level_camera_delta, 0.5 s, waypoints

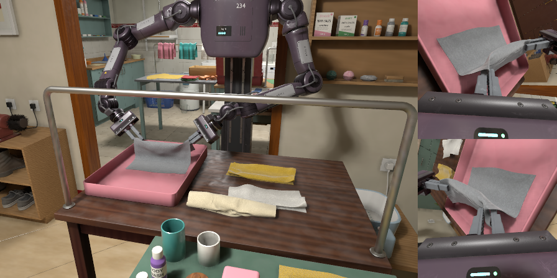R -294 422 1121, 68 62 -39, -73 61 -30, 12. L -86 421 1075, -79 62 -3, -51 -62 60, 2. Base. Camera 510, 0 35 94, 100 0 0

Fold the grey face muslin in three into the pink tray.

R494503475518520496494 L495504480518480494499
